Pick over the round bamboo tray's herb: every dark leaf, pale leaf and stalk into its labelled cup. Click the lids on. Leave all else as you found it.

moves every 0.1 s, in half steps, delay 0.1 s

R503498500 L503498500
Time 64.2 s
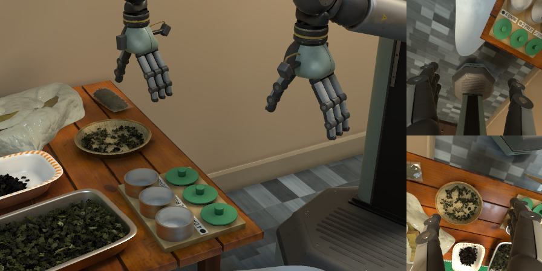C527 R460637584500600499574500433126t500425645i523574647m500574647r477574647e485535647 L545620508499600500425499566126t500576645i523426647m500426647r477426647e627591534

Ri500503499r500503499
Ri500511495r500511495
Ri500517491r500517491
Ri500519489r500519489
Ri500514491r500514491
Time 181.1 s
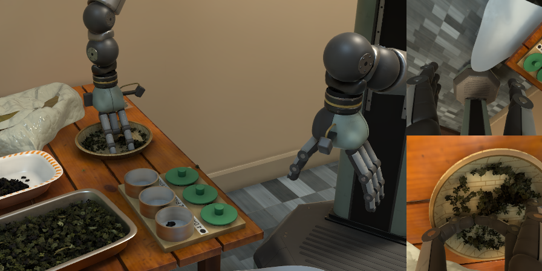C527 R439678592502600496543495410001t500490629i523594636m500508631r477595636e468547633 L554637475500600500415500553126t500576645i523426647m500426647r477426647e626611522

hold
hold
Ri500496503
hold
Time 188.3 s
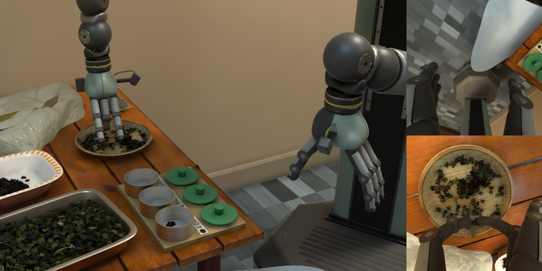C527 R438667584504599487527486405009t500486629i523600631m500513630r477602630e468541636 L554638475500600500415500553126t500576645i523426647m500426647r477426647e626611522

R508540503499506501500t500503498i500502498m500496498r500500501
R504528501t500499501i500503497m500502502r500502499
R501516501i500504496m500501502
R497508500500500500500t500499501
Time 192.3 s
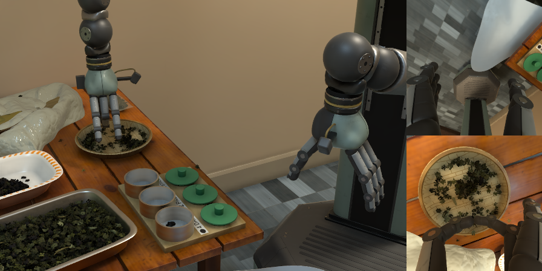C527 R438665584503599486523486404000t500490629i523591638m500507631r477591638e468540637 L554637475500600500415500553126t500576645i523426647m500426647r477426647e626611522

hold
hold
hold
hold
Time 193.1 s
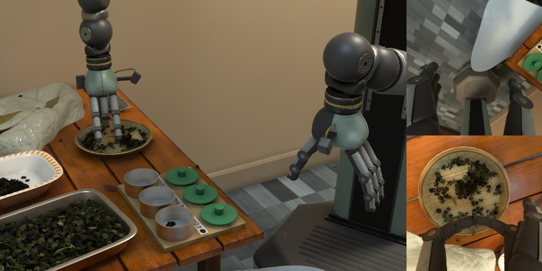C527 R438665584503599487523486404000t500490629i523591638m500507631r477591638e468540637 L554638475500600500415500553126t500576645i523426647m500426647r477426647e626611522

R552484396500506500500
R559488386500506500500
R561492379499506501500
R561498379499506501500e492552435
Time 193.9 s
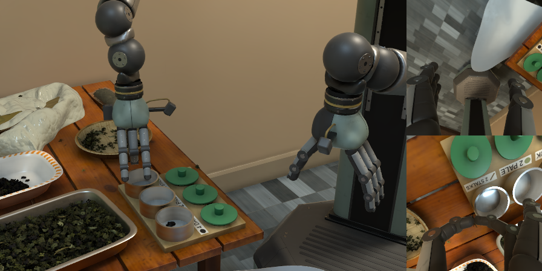C527 R462663535503599485514484402000t500490629i523591638m500507631r477591638e466558615 L554638475500600500415500553126t500576645i523426647m500426647r477426647e626611522

R525510459499502501500
hold
hold
R501498501
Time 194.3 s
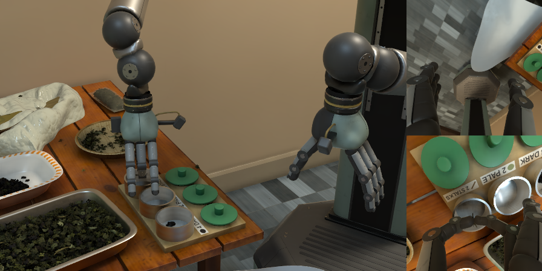C527 R466665527502599484513484402000t500490629i523591638m500507631r477591638e467563607 L554637475500600500415500553126t500576645i523426647m500426647r477426647e626611522

Rt500502499m500497498
Rt500501500m500499500
Rt500499500m500501500
R501498501
Rt500498500i500501499m500502500r500501499
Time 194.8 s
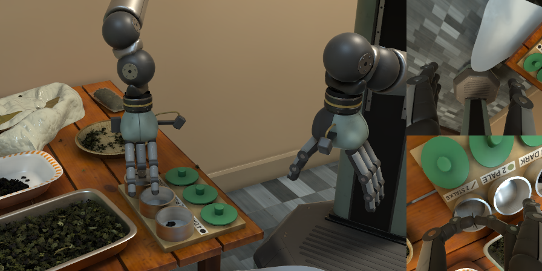C527 R465666527502599484513484402000t500490629i523591638m500507631r477591638e467563607 L554638475500600500415500553126t500576645i523426647m500426647r477426647e626611522

Rt500495500i500506495m500506500r500506495
Rt500493500i500509493m500508500r500509493
Rt500495500i500509494m500506499r500509494
Rr500507495
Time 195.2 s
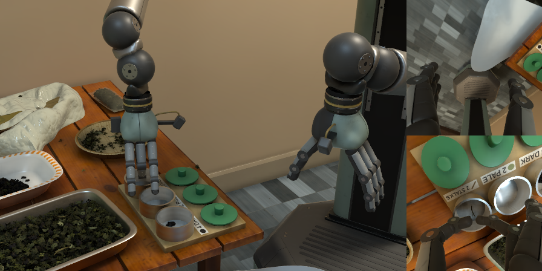C527 R465666528502599484513484402007t500487629i523595635m500512631r477595635e467563607 L554638475500600500415500553126t500576645i523426647m500426647r477426647e626611522

Ri500504497r500504497
hold
Rr500501499
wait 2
R501496504
R495490530503500500500
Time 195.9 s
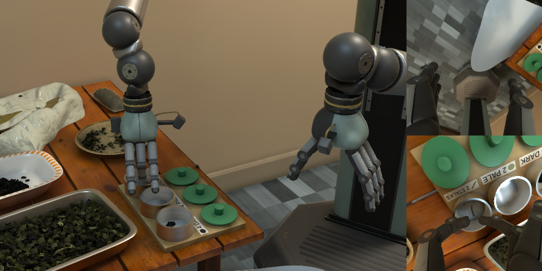C527 R465666528502599484513484402014t500484629i523602629m500515630r477602629e467563607 L554638475500600500415500553126t500576645i523426647m500426647r477426647e626611522

R488484562506502500500
R481484592506502500500
R478486609507502501500
R476492616507502501500
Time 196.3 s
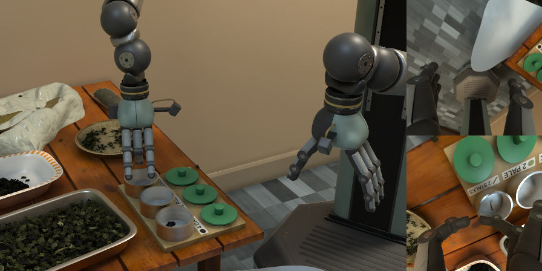C527 R462663543501599488512488401014t500484629i523602629m500515630r477602629e466558615 L554638475500600500415500553126t500576645i523426647m500426647r477426647e626611522

R476498613508502500500
R475502614508502500500
R476506607507502501500
R481508592506502500500
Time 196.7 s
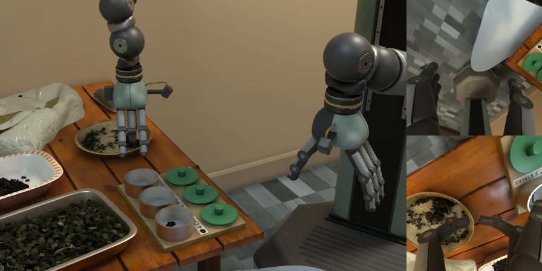C527 R456663567501600494511494401014t500484629i523602629m500515630r477602629e467548629 L554638475500600500415500553126t500576645i523426647m500426647r477426647e626611522

R486508569506502500500
R492504538
hold
hold
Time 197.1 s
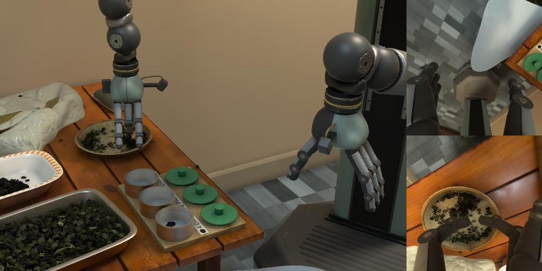C527 R453665579501600497510497401014t500484629i523602629m500515630r477602629e468542635 L554638475500600500415500553126t500576645i523426647m500426647r477426647e626611522

hold
R503498500
R501500501t500501500m500499500
R494516506t500502499m500497499r500499501
R487534507t500501500m500499500r500500499
R489542506t500502499m500497499r500499501
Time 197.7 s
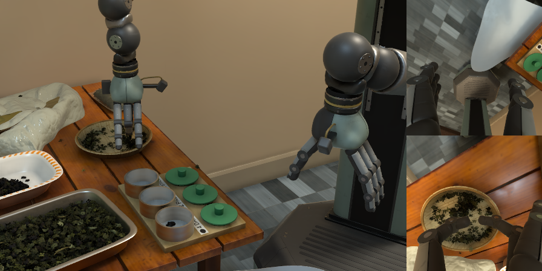C527 R453667580501600497510497401012t500484629i523602629m500514630r477602629e468543635 L554637475500600500415500553126t500576645i523426647m500426647r477426647e626611522

R493540504t500500501m500500501r500501499
R501526504
R507512501
R510506502
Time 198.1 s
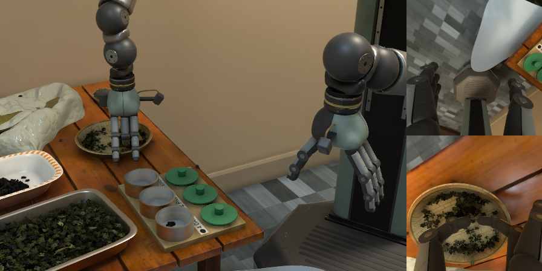C527 R451675581501600497510497401010t500485629i523602629m500513631r477602629e468548633 L554638475500600500415500553126t500576645i523426647m500426647r477426647e626611522

R508506500
R508506500
R508504500
R510504502
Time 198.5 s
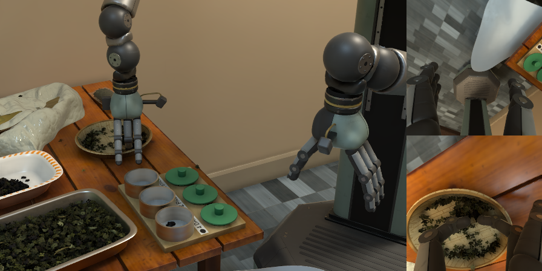C527 R452677581500600497510497401011t500485629i523602629m500513631r477603629e469550632 L554638475500600500415500553126t500576645i523426647m500426647r477426647e626611522

R507504501t500500499
R504504501
Rm500501500
hold
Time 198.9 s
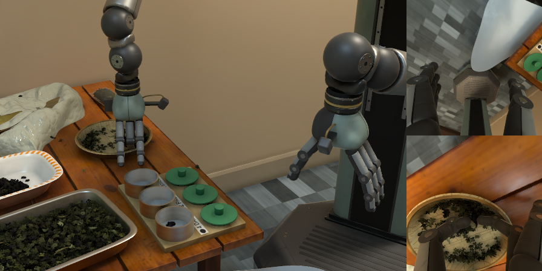C527 R453678581500600497510497401010t500485629i523602629m500513630r477603629e469550632 L554638475500600500415500553126t500576645i523426647m500426647r477426647e626611522

hold
R503492500
R504486501t500500501
R508488500
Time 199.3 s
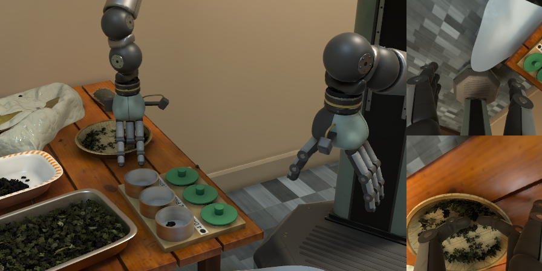C527 R454677581501600497510497401011t500485628i523602629m500513630r477603629e469550632 L554638475500600500415500553126t500576645i523426647m500426647r477426647e626611522

R513494499
R510500499
R506504500
R503508500
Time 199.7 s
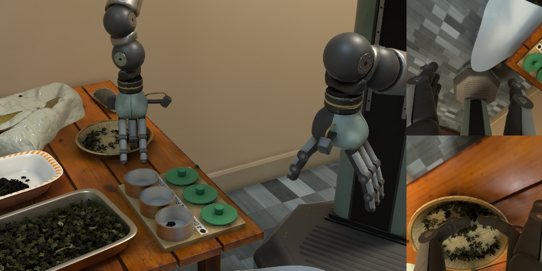C527 R455676581500600497510497401011t500485629i523602629m500514631r477603629e469549633 L554637475500600500415500553126t500576645i523426647m500426647r477426647e626611522

R503508500
hold
hold
R503498500
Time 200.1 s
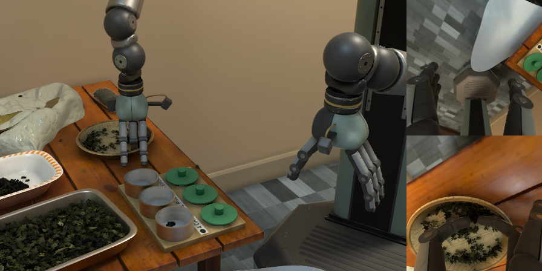C527 R455678581500600497510497401011t500485629i523602629m500513630r477603629e469550633 L554637475500600500415500553126t500576645i523426647m500426647r477426647e626611522

R504496499m500500501
R506498500
R506500500
hold
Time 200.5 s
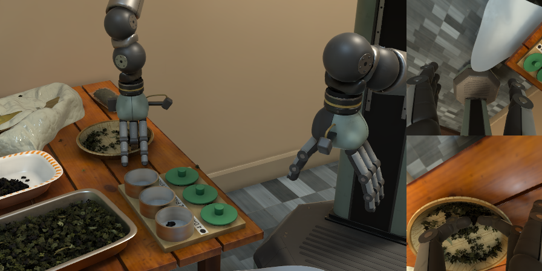C527 R456678581500600497510497401011t500485629i523602629m500513631r477603629e469550633 L554638475500600500415500553126t500576645i523426647m500426647r477426647e626611522

hold
Rm500501501
hold
Rt500502500m500499501
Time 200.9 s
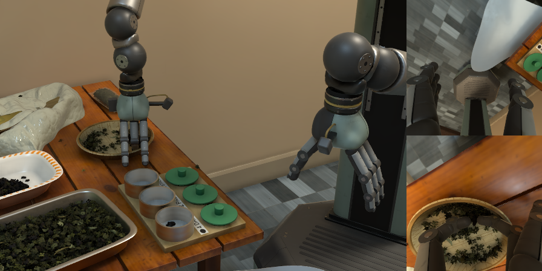C527 R456678581500600497510497401010t500485629i523602629m500513630r477603629e469550633 L554637475500600500415500553126t500576645i523426647m500426647r477426647e626611522

R503502500t500505500m500495500
hold
R501502499t500502500m500500501
Rt500502498m500497498r500498501
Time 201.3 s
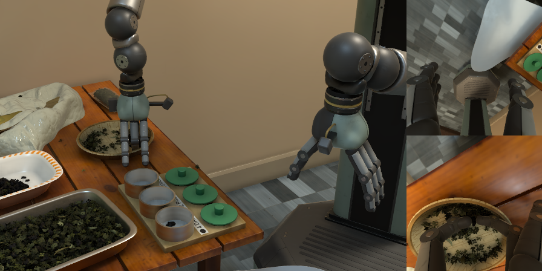C527 R456678581500600497510497401006t500487629i523602629m500511631r477603629e469550633 L554637475500600500415500553126t500576645i523426647m500426647r477426647e626611522

Rt500503498i500496503m500494497r500494505
Ri500493506r500494505
Rr500494505
R503500500i500494505r500494505
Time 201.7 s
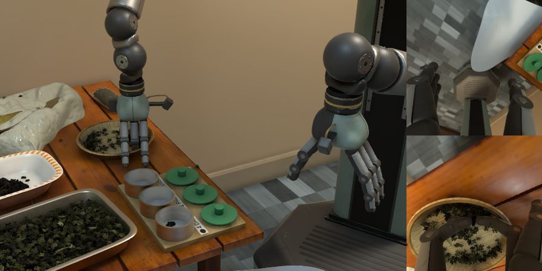C527 R456678580500600497510497401006t500487629i523599632m500510629r477599632e469550632 L554638475500600500415500553126t500576645i523426647m500426647r477426647e626611522

R503496500i500494505r500493505
R501490501r500493504
R501478501r500493504
R501466501r500493504
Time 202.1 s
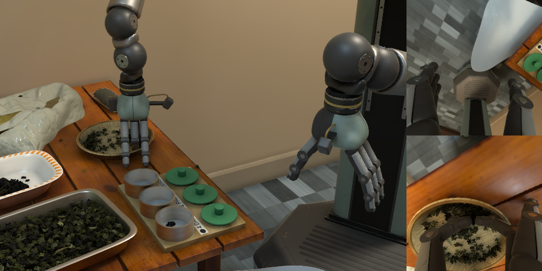C527 R456677580501600497510497401004t500487629i523592638m500509629r477591638e469549633 L554638475500600500415500553126t500576645i523426647m500426647r477426647e626611522

R500448500
R501438499r500495503
R501454501
R501482501
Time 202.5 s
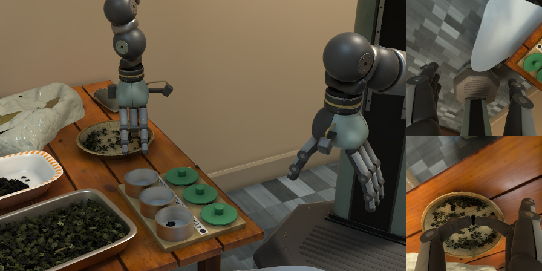C527 R456667580500600497510497401004t500487629i523590639m500509629r477585642e468543636 L554637475500600500415500553126t500576645i523426647m500426647r477426647e626611522

hold
hold
hold
hold
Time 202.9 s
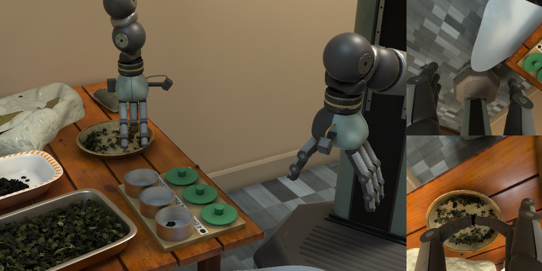C527 R456665581501600497510497401004t500487629i523590639m500509629r477583643e468541636 L554638475500600500415500553126t500576645i523426647m500426647r477426647e626611522

hold
hold
R512494469497486500500
R522490434497474500500
R531486406497464500500
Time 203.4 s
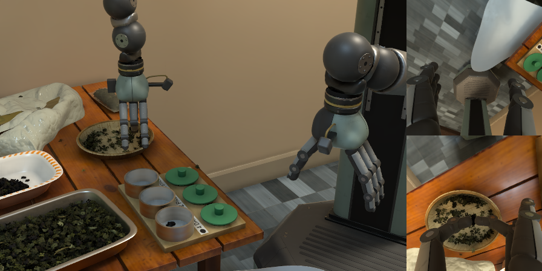C527 R457665578501600496513496401004t500487629i523590639m500509629r477583643e468542636 L554637475500600500415500553126t500576645i523426647m500426647r477426647e626611522

R535486393496456499500e489548440
R537490389496454499500e490548429
R537492386496454499500e491548419
R539494386496454499500
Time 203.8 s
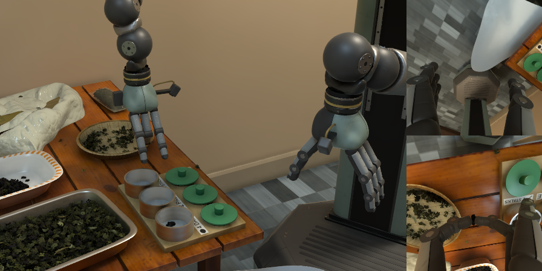C527 R464662556503600494542493410004t500487629i523590639m500509629r477583643e466552624 L554637475500600500415500553126t500576645i523426647m500426647r477426647e626611522

R538498384496454499500
R535500384497454497500
R537500383497454497500
R538500384497454497500
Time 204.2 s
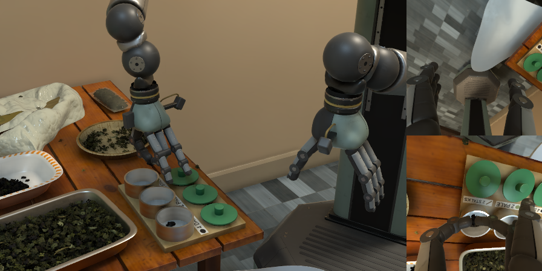C527 R472662531507599493571490430004t500487629i523590639m500509629r477583643e466562604 L554637475500600500415500553126t500576645i523426647m500426647r477426647e626611522

R538502387497454497500
R535504387497454497500
R537510392499456496500
R531512408497464497500
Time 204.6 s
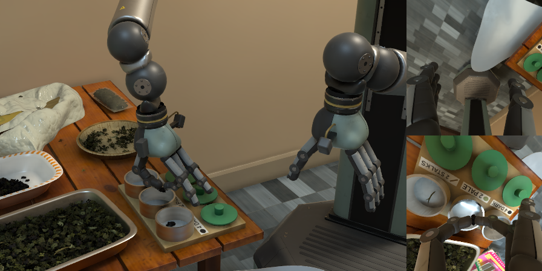C527 R480663506512599495590486459004t500487629i523590639m500509630r477583643e471567579 L554637475500600500415500553126t500576645i523426647m500426647r477426647e626611522

R522510434499472499500
R510506465
R506500489500496500500
hold
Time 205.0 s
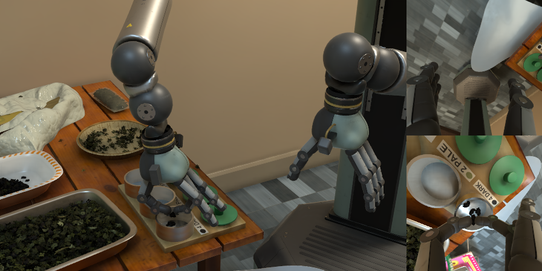C527 R485666491515599497596484478004t500487629i523590639m500509630r477583643e479567561 L554638475500600500415500553126t500576645i523426647m500426647r477426647e626611522

hold
R501498501499500501500m500497499
Rt500501500i500501500m500499500
Rt500499500m500501500
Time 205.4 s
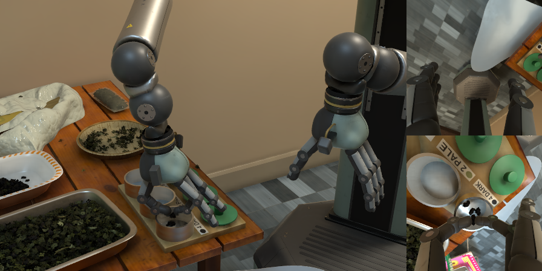C527 R484665491515599497596485479004t500487629i523590639m500509630r477583643e479567561 L554638475500600500415500553126t500576645i523426647m500426647r477426647e626611522

hold
Rt500498500
R500498506500498500500t500498500m500503500r500502499
R485494534500488500500t500496500i500507495m500506501r500511494
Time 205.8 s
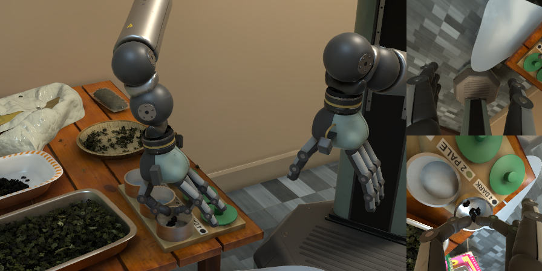C527 R484665491515599497597485479006t500486629i523590639m500509630r477583643e479567561 L554638475500600500415500553126t500576645i523426647m500426647r477426647e626611522

R468488570500478500500i500509493r500513492
R452484600500470500500i500510492r500513491
R446486614500464500500i500507494r500510492
R445492621500462500500m500501500r500508494
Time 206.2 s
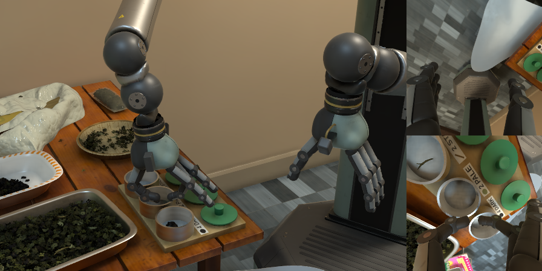C527 R478664504515599499599485493014t500483629i523598633m500515630r477594636e472565573 L554638475500600500415500553126t500576645i523426647m500426647r477426647e626611522

R443494622500462500500e468468587
R443494620500462500500i500502499r500503498
R444496617500462500500
R443496620501462499500
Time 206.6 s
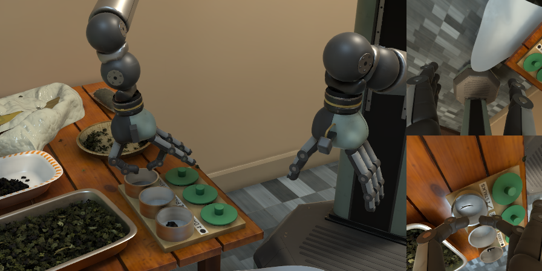C527 R465663530514599502597485521016t500482629i523602630m500515631r477602630e465558593 L554637475500600500415500553126t500576645i523426647m500426647r477426647e626611522

R443496620500462500500
R443496620500462500500i500501499r500501499
R445498621500462500500i500502498
R442502621500462500500r500502498
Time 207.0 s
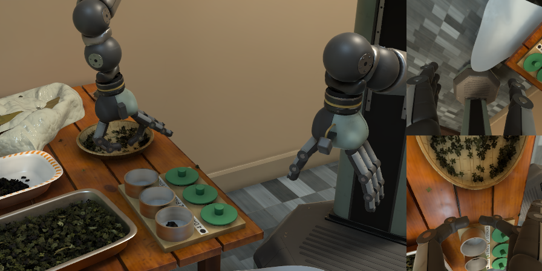C527 R452662556513599507587485548016t500482629i523601631m500515631r477601631e463551610 L554638475500600500415500553126t500576645i523426647m500426647r477426647e626611522

R443504620500462500500
R444504617500462503500
R446506614499464501500
R455506597500470500500
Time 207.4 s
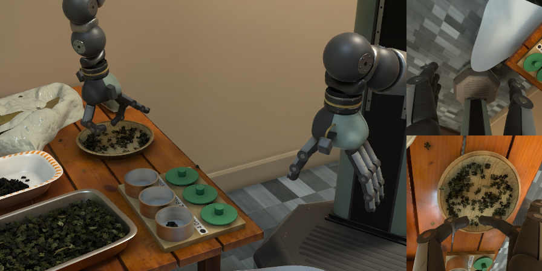C527 R439664582510599510570486570016t500482629i523601631m500515631r477601631e464546623 L554638475500600500415500553126t500576645i523426647m500426647r477426647e626611522

R467504577500476500500
R483500539499486501500
R494498514
hold
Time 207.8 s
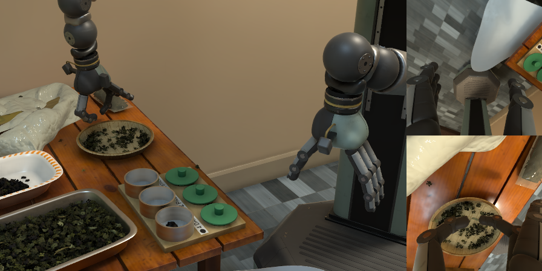C527 R431665598508599511556486582016t500482629i523601631m500515631r477601631e466543629 L554638475500600500415500553126t500576645i523426647m500426647r477426647e626611522

R503498500
R504500501t500502500i500502498m500498500r500502498
R511516497501506501500t500501500m500499500
R517534492501512501500t500505498i500500499m500494497r500500499
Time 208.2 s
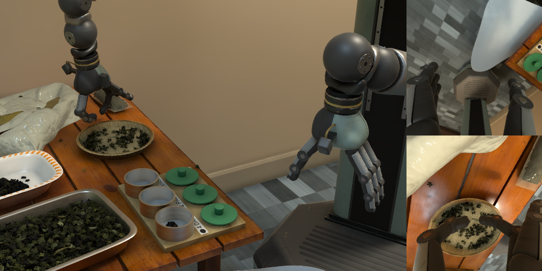C527 R431665598508599511556487582015t500482629i523601631m500515631r477601631e466543629 L554638475500600500415500553126t500576645i523426647m500426647r477426647e626611522

R517542492500510500500t500501500i500502498m500499500r500502498
R510538496500506500500t500501499m500498499
R503526500t500505497i500501499m500492496r500502499
R499512501t500501500i500503497m500500501r500504497
